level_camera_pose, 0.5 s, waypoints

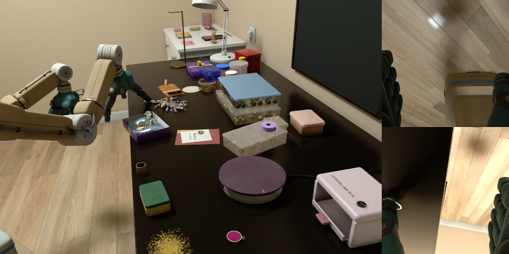R -311 523 1289, 1 91 41, -95 14 -28, 156, tips 0 -97 180, 43 93 184, 14 93 184, -14 93 184, -43 93 184. L -611 660 1369, -6 99 -9, 83 0 -56, 156, tips 0 97 180, 43 -93 183, 14 -93 183, -14 -93 183, -43 -93 183. Camera 1282, -3 45 89, 100 6 0
R422631572501591541405514472156t500500500i500500500m500500500r500500500l500500500 L347665592494599491583500444156t500500500i500500500m500500500r500500500l500500500

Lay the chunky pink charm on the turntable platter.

R418631558500592540405512472156t500501500i500500499r500500499l500500499
